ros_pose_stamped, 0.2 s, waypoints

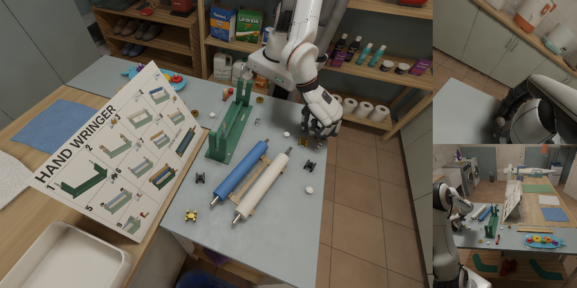R 394 401 22, 0 1 -100, -23 97 1, 27, tips 21 43 177, 34 90 178, 9 90 178, -14 57 94, -30 55 84. Base. Camera 984 503 593, -40 -43 -81, -73 68 0
pose: {position: {x: 0.3937, y: 0.4005, z: 0.0217}, orientation: {x: 0.117, y: -0.993, z: -0.004, w: 0.000}}
gripper: {position: 0.0266}
thumb: {thumb_x: 0.0214, thumb_y: 0.0426, thumb_z: 0.1768}
index: {index_x: 0.0336, index_y: 0.0905, index_z: 0.1780}
middle: {middle_x: 0.0089, middle_y: 0.0904, middle_z: 0.1778}
ring: {ring_x: -0.0139, ring_y: 0.0569, ring_z: 0.0941}
little: {little_x: -0.0300, little_y: 0.0553, little_z: 0.0843}
base: {forward: 0.0000, left: 0.0000, turn_left: 0.000}

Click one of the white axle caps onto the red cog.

pose: {position: {x: 0.3935, y: 0.4004, z: 0.0215}, orientation: {x: 0.117, y: -0.993, z: -0.004, w: 0.000}}
gripper: {position: 0.0183}
thumb: {thumb_x: 0.0214, thumb_y: 0.0481, thumb_z: 0.1768}
index: {index_x: 0.0336, index_y: 0.0860, index_z: 0.1779}
middle: {middle_x: 0.0089, middle_y: 0.0859, middle_z: 0.1778}
ring: {ring_x: -0.0140, ring_y: 0.0570, ring_z: 0.0934}
little: {little_x: -0.0296, little_y: 0.0552, little_z: 0.0844}
base: {forward: 0.0001, left: -0.0001, turn_left: 0.000}
